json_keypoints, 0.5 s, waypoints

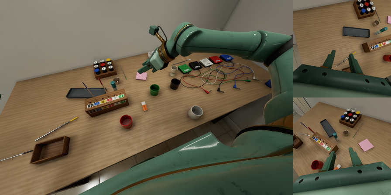R 505 -148 1020, 50 51 -70, 72 -70 0, 42. L 522 390 1051, 42 -25 -87, -50 -87 0, 42. Base. Camera 153 -25 1311, 53 -21 -82, -37 -93 0
{"right": {"points": [445.4, -209.2, 1104.7, 482.6, -126.3, 1020.4, 527.5, -169.7, 1020.6]}, "left": {"points": [471.8, 419.3, 1155.5, 506.9, 362.9, 1050.8, 537.8, 416.6, 1050.6]}, "base": [0.0, 0.0, 0.000]}

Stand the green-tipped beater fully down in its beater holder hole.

{"right": {"points": [446.5, -210.4, 1104.0, 483.6, -127.3, 1019.7, 528.5, -170.7, 1019.8]}, "left": {"points": [472.6, 417.7, 1155.7, 507.6, 361.5, 1050.9, 538.5, 415.2, 1050.7]}, "base": [27.0, -101.5, 0.000]}
